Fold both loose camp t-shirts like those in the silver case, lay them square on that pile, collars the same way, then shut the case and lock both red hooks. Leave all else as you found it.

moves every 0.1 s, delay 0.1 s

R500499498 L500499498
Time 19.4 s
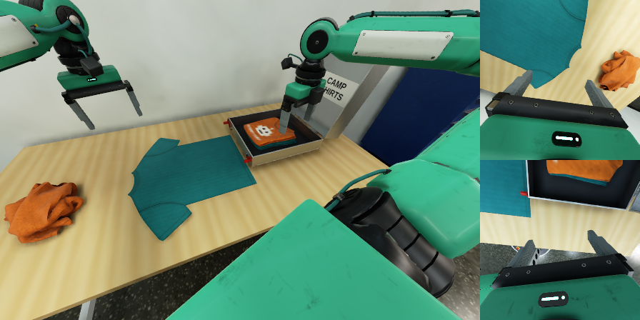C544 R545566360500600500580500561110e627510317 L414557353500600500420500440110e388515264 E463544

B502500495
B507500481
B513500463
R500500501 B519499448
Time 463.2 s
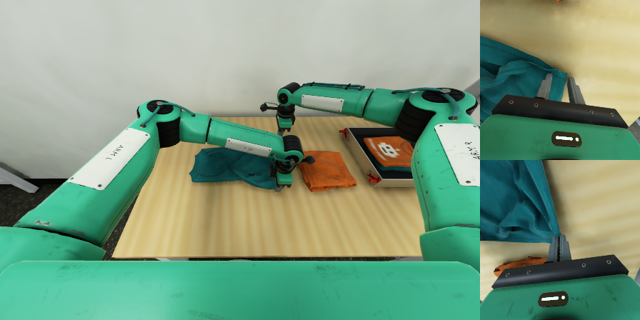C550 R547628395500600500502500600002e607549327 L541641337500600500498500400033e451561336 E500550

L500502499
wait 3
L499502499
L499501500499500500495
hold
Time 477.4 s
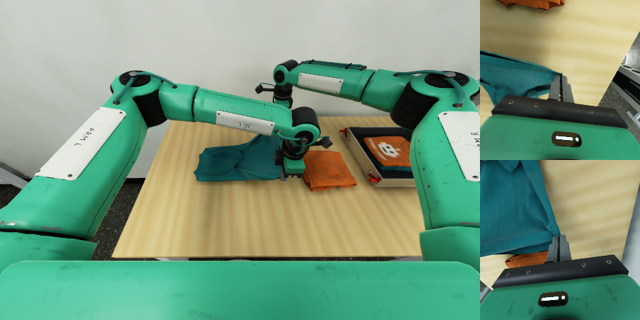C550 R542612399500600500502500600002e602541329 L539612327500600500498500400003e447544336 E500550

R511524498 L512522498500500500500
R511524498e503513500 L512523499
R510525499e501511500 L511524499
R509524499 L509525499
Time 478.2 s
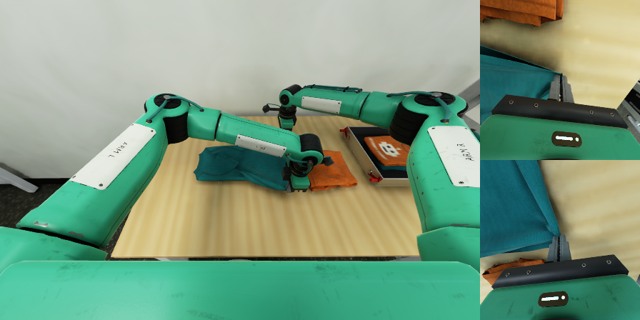C550 R551633399500600500502500600002e606551328 L549633327500600500499500400003e458556335 E500550

R503513499 L502513499
L501506499
hold
R499499499
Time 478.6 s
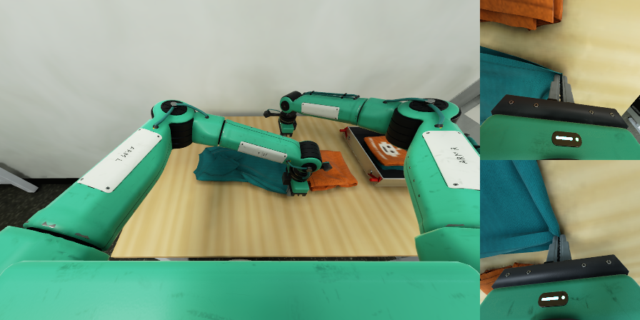C550 R552638399500600500502500600002e607555327 L550638327500600500499500400003e460560334 E500550

hold
hold
R499498499
hold
R499497499
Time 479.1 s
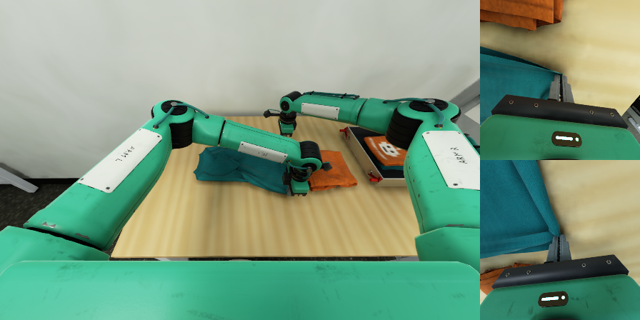C550 R552638399500600500502500600002e606555327 L550638327500600500499500400003e460560334 E500550

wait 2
R499499499
hold
R499497498
R499493496 L499499499502500500500
R498489494502500500500e503492499 L499499500504500500500
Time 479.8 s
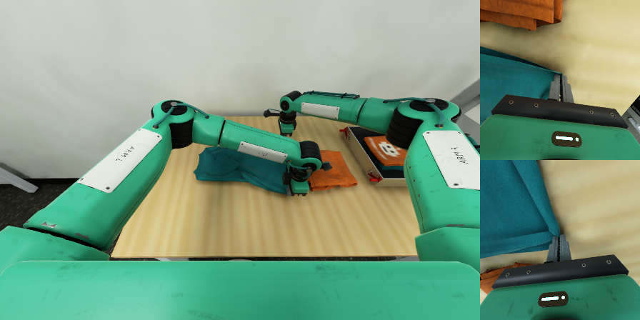C550 R552637398500600500502500600002e607554327 L550638327500600500499500400003e460560334 E500550

R498485490503500500500 L499498500506501500500
R498484486504500499500 L499498499507501500500
R498485483504500500500 L499499499508500499500
R499486481505500500500 L499499500508500499500
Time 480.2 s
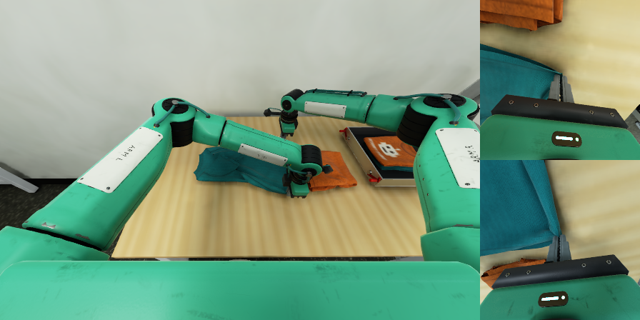C550 R552633395500600504502496600002e611550325 L550638327500600507498507400003e461558334 E500550

R499487478505500500500 L499499500508500500500
R498491476506500500500 L499499499507500500500
R498494476506500500500 L500499498507500500500
R499499477507500499500e514494490 L499499499508500500500
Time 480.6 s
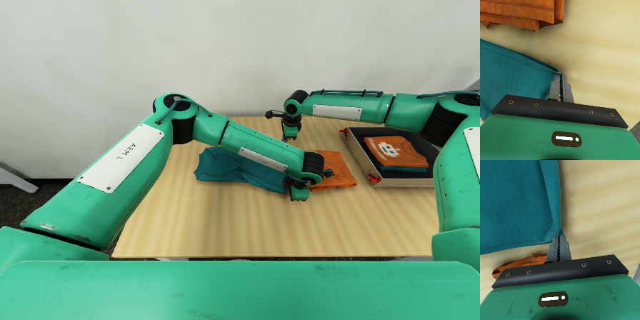C550 R551628386500599512502488599002e619547321 L550638327501598518498518402003e463555334 E500550

R499504477507500499500e511497492 L499499499508500500500
R498509477507500499500e510502493 L499498500507500499500
R498512478506500500500e510506493 L499499500507500500500
R499513481506500500500e507506495 L499499499506500500500
